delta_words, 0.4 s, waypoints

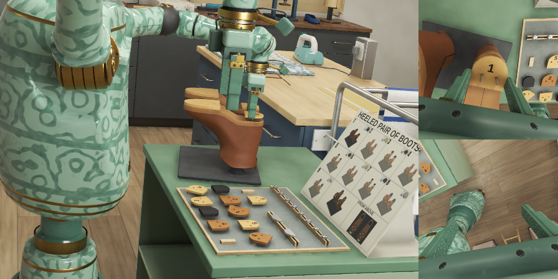R 62 270 1214, 0 100 0, 8 0 -100, 110. L 176 494 2024, -1 100 0, 2 0 -100, 57. Base. Camera 702, 3 28 96, 99 -10 0

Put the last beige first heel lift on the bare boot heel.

R right 0 L down 10 tipaway 0 close 10 B500500500
